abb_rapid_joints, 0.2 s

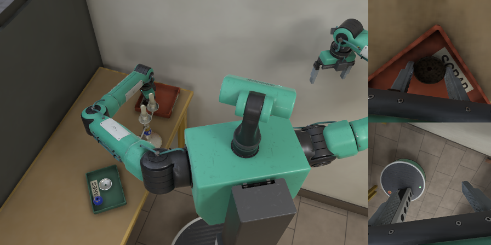R joints 17 112 7 127 -58 96 -144, 354 -416 1231, 0 0 -100, 0 -100 0, 110. L joints 70 33 -86 70 -103 77 144, 697 249 825, 0 -1 -100, 96 30 0, 54. Torso joints 679. Base. Camera -460 257 2207, 58 -9 -81, -17 -98 -1
T_ROB_R: MoveAbsJ [17.0,112.5,6.9,126.7,-57.9,95.6,-143.7], vmax, fine, tool0;
T_ROB_R: g_MoveTo 110.0;
T_ROB_L: MoveAbsJ [69.6,33.4,-85.9,69.6,-103.3,76.6,144.3], vmax, fine, tool0;
T_ROB_L: g_MoveTo 53.7;
Set_torso [679.4];
Set_base [0.0,0.0,0.0];

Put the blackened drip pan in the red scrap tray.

T_ROB_L: MoveAbsJ [69.4,33.3,-86.0,69.4,-103.4,76.4,144.2], vmax, fine, tool0;
T_ROB_L: g_MoveTo 49.2;
Set_base [-0.1,0.0,0.0];
